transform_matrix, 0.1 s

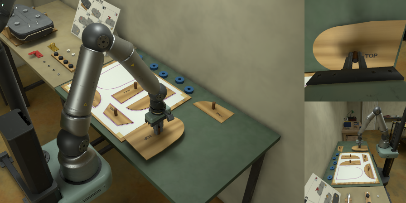R 418 -35 55, 0 0 -100, -100 0 0, 15. Base. Camera -247 -821 1119, 48 59 -65, 76 -65 -3
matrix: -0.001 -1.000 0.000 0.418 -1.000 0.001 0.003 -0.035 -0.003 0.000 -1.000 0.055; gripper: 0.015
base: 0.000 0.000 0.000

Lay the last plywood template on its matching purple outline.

matrix: 0.034 -0.999 0.000 0.425 -0.999 -0.034 0.003 -0.009 -0.003 0.000 -1.000 0.094; gripper: 0.000
